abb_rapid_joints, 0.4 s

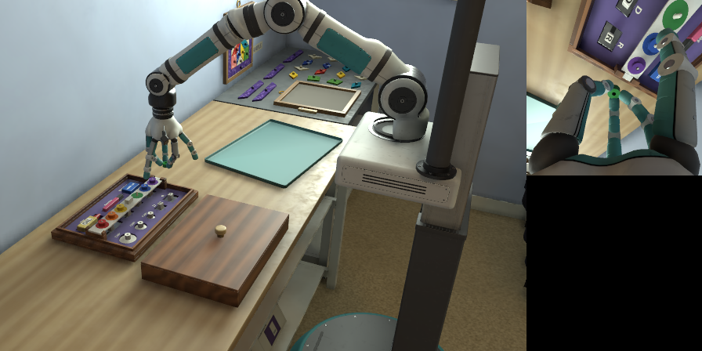R joints -8 54 75 0 51 31, 704 93 103, 0 -1 -100, 92 -38 0, 15, tips 0 -15 146, 89 -29 145, 9 13 146, -9 13 147, -89 -29 145. Torso joints 733. Base. Camera -79 1371 866, 30 -83 -48, -93 -36 4
MoveAbsJ [-8.3,53.7,74.9,-0.3,51.3,30.9], vmax, fine, tool0;
g_MoveTo 15.3;
Set_thumb [0.0,-15.4,146.4];
Set_index [89.1,-29.0,145.4];
Set_middle [8.9,12.7,146.3];
Set_ring [-9.4,12.8,146.6];
Set_little [-89.1,-28.7,145.4];
Set_torso [732.7];
Set_base [0.0,0.0,0.0];

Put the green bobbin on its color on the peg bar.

MoveAbsJ [-16.3,60.9,62.5,0.1,56.4,21.3], vmax, fine, tool0;
g_MoveTo 0.3;
Set_thumb [0.0,-4.3,140.8];
Set_index [88.8,-28.8,145.6];
Set_middle [4.1,5.6,141.4];
Set_ring [-4.1,3.9,141.5];
Set_little [-89.0,-28.6,145.4];
